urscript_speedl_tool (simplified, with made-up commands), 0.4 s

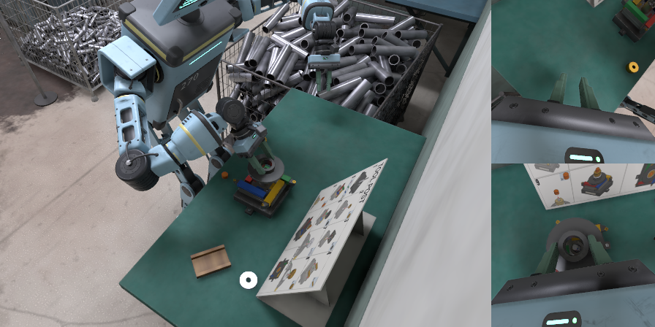R 52 851 716, 50 82 -28, -48 0 -88, 55. L 285 855 1090, 2 76 -65, -100 0 -3, 25. Base. Camera 1003, -1 76 64, 100 1 0

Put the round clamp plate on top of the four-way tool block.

right: speedl(in_tool([-0.047, 0.000, 0.064, 0.00, 0.00, 0.00]), a=5)
right: rq_move(150)
left: speedl(in_tool([0.000, 0.000, 0.000, 0.00, 0.00, 0.00]), a=5)
left: rq_move(197)
set_base([0.000, 0.000, 0.000])
